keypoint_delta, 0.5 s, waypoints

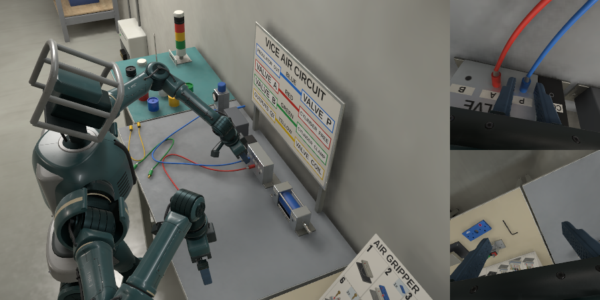R -43 960 692, 14 99 3, -22 0 97, 110. L 93 1210 1356, 43 88 18, -39 0 92, 30. Base. Camera 1269, 1 65 76, 100 -1 0

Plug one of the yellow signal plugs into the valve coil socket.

R500500500 L418450519482501514498500523 B500500500
